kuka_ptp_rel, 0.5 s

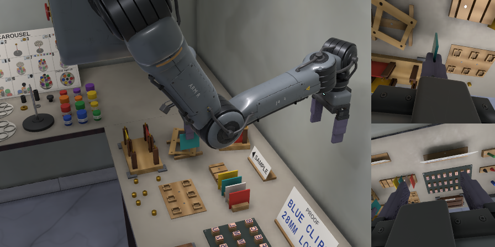R joints 24 -9 -10 79 -14 -105 26, 546 -97 368, 0 0 -100, 0 -100 0, 94. L joints 7 47 -50 90 -49 -42 95, 288 307 143, 0 0 -100, -1 -100 0, 3. Torso joints 751. Base. Camera -82 -958 1035, 23 81 -54, 96 -29 -3

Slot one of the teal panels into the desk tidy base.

L: PTP_REL {A1 -12.00, A2 16.15, A3 1.96, A4 8.28, A5 10.10, A6 9.34, A7 -2.15}
L: GRIP(0.0)
